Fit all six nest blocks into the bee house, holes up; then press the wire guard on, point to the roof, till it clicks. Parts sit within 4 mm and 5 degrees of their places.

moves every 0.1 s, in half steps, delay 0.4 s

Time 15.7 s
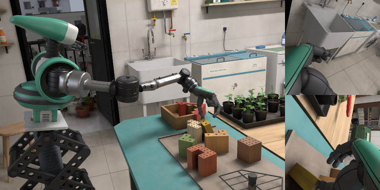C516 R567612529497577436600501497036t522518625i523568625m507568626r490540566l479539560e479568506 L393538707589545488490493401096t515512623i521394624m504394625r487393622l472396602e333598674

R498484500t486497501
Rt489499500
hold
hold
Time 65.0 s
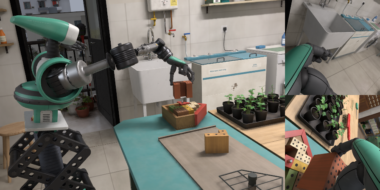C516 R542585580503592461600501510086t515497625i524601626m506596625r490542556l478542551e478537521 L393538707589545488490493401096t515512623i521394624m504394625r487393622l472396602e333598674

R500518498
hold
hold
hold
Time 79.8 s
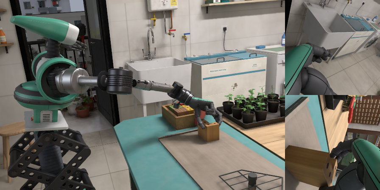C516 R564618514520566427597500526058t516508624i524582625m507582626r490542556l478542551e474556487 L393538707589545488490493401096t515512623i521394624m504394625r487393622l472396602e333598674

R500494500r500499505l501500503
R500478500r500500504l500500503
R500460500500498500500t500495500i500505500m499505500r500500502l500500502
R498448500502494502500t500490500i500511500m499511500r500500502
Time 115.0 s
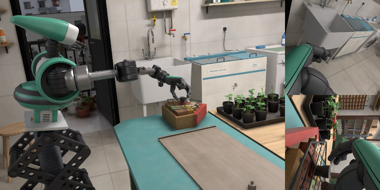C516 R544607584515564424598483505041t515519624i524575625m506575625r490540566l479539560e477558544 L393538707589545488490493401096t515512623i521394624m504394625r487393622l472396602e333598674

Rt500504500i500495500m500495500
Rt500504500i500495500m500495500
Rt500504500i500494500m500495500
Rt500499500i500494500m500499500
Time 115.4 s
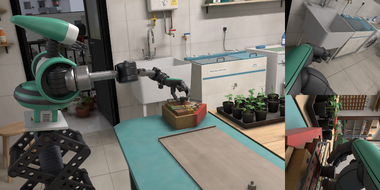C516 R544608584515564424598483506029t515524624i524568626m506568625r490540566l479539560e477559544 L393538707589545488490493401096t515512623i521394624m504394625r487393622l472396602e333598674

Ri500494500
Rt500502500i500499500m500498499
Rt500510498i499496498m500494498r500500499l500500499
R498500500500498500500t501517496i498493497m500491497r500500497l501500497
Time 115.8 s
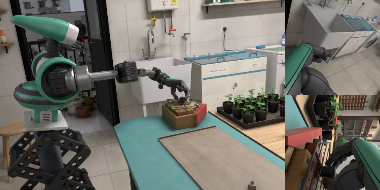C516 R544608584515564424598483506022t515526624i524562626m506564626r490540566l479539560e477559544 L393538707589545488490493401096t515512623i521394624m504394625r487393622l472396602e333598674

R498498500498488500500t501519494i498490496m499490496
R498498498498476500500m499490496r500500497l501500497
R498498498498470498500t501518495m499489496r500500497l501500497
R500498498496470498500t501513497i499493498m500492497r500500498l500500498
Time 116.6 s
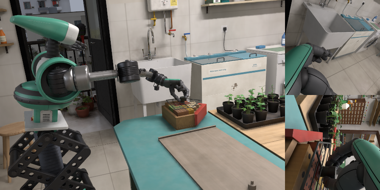C516 R544608584529562427596483524017t515528624i524559625m506562625r490540561l479539555e479557537 L393538707589545488490493401096t515512623i521394624m504394625r487393622l472396602e333598674

R500496500t500499500i500503500m500503500
R500492500t500495500i500507500m500507500r500500501l500500501
R498480498t499491500i500512500m500510500r500500502l500500502
R496468498t499491500
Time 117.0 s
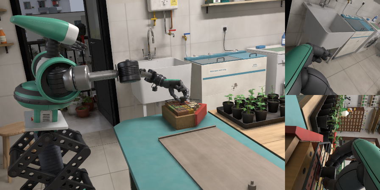C516 R544608584533562429594483528021t515526624i524560625m506564626r490540563l479539557e480556533 L393538707589545488490493401096t515512623i521394624m504394625r487393622l472396602e333598674

R496468498t500497500r500500502
R494472497t500502500l500500501
R477484488502502500500e502484482
R462494480e503486474
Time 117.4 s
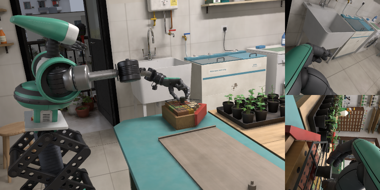C516 R544605583533562429594483528037t515519624i524570625m506572626r490540564l479539558e480555533 L393538707589545488490493401096t515512623i521394624m504394625r487393622l472396602e333598674

R468504481502502500500
R483510490
R494510497500502502500
hold
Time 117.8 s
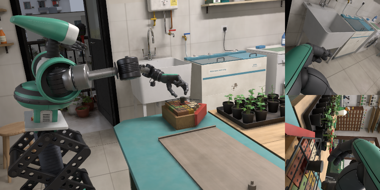C516 R540601582532563429595483528040t515519624i524574625m506575626r490540566l479539559e480552530 L393538707589545488490493401096t515512623i521394624m504394625r487393622l472396602e333599674

hold
hold
R498506498
R498512498
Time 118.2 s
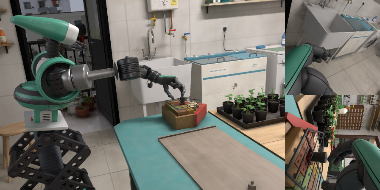C516 R537602580531563429595483527040t515519624i524574625m506575626r490540566l479539559e481552527 L393538707589545488490493401096t515512623i521394624m504394625r487393622l472396602e333598674

R498516498
R496522496
R495528494i501500501
R497532494
R499530494i502497501
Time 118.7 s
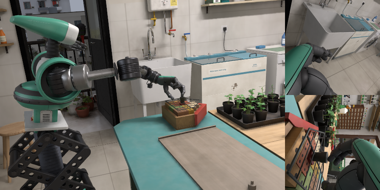C516 R537603580532563429595482527040t515519624i523574625m506575626r490540566l479539559e481553527 L393538707589545488490493401096t515512623i521394624m504394625r487393622l472396602e333598674

Ri504496500
Ri505494500
hold
R503522492i506493500
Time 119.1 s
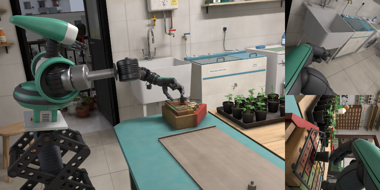C516 R535604580533563430594480527042t515519624i520578625m506575626r490540566l479539559e481554527 L392538707589544488490493401096t515512623i521394624m504394625r487393622l472396602e333599674

R505510493i506492500
R510496495t500498500i506494500m500501500
R510488497i505494500
R508482501i504496499
R517484510i502498500
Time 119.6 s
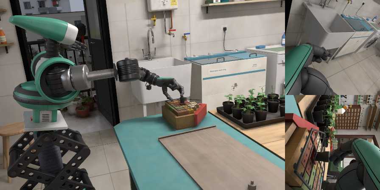C516 R535604580534563430594479527042t515519624i521578625m506575626r490540566l479539559e481554527 L392538707589544488490493401096t515512623i521394624m504394625r487393622l472396602e333599674

R528488519500498502500i499503500e496492522
R530498519i497505500
R526502515500498500500i497504500
R515512509500498500500
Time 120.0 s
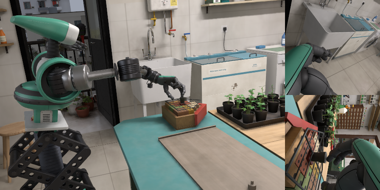C516 R538601580531563429595483526041t515517624i527571625m506576626r490540566l479539559e481552528 L393538707589545488490493401096t515512623i521394624m504394625r487393622l472396602e333598674

R504518502
R498528498
R496532496t500503500i500497500m500496499
R498526498t500505500i500495500m500494499
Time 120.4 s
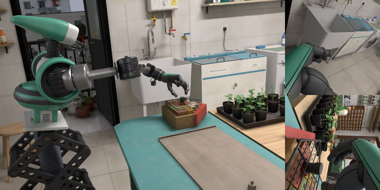C516 R544601584532563429595483528043t515517624i524576625m506576626r490540566l479539559e480553532 L393538707589545488490493401096t515512623i521394624m504394625r487393622l472396602e333598674

R500516500i500495500m500495500
Rt500504500i500495500m500496500
Rt500504500i500495500m500496500
Ri500495500m500495500
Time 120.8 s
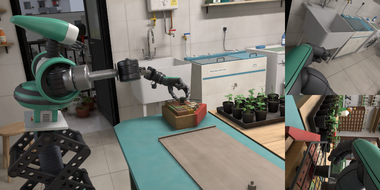C516 R543607584532564430595483528040t515519624i524574625m506574625r490540566l479539559e480556532 L393538707589545488490493401096t515512623i521394624m504394625r487393622l472396602e333598674

Rt500504500i500495500m500496500
Rt500504500i500495500m500498500
Rt500504500i500495500m500501500
Rt500504500i500495500m500501500
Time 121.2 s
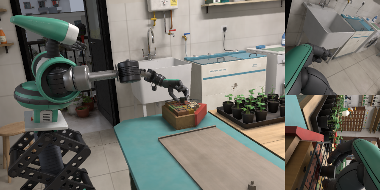C516 R543608584532564430595483528030t515523624i524569625m506569625r490540566l479539559e480556533 L393538707589545488490493401096t515512623i521394624m504394625r487393622l472396602e333598674

R498498498t500502499i500499499m500498499
R500496498t501508498i499496498m500495498r500500499l500500499
Rt501513496i498493497m500492497r500500497l501500497
Rt501516495i498491497m500491497
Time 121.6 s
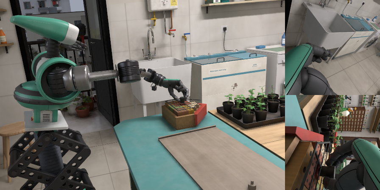C516 R543608584532564430595483528023t515527624i524563626m506567626r490540566l479539559e480556533 L393538707589545488490493401096t515512623i521394624m504394625r487393622l472396602e333598674

Rt501517495i498491497r500500497l501501497
Rr500500497l501501497
Rr500500497
Rt500513497i499493498m499494498l500500499
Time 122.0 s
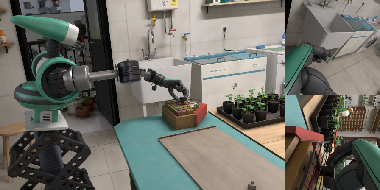C516 R543608584532564430595484528020t516529624i524562625m506566625r490540564l479539557e480556532 L393538707589545488490493401096t515512623i521394624m504394625r487393622l472396602e333598674

R498498500t500504499i500498499m500498499r500500501l500500501
R498500500t500499500i500501500m500501500
R500500498t500499500i500501500m500501500
R500498498t500498500i500502500m500502500r500500501
R500496498t500498500i500502500m500502500
R498492500t500494500i500508500m500505500r500500501l500500501
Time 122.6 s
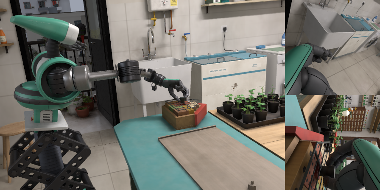C516 R543608584532564430595483528022t516528624i524563625m507567625r491540561l479540555e480556533 L393538707589545488490493401096t515512623i521394624m504394625r487393622l472396602e333598674

R496482500t500489500i500513500m500511500r500500502l500500502
R494468503t500485500i500517500m500515500l500499502
R485450510r499500502l500500502e498470500
R476432517r499500502l500500502
R462422524l500500502
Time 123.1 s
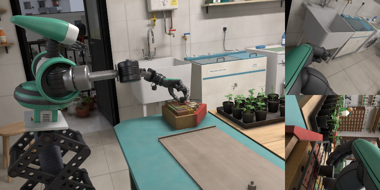C516 R543607583532564430595483528028t516525624i524567625m506569625r491540562l479540556e480556532 L393538707589545488490493401096t515512623i521394624m504394625r487393622l472396602e333598674

R455422529
R449430531
R449440531
R454454527e490474521
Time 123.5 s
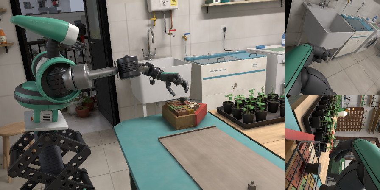C516 R539595586532564430595483528058t515510624i524583625m507584625r490540565l479539559e480549533 L393538707589545488490493401096t515512623i521394624m504394625r487393622l472396602e333598674

R466468522e491480515
R483484512e495490509
hold
hold
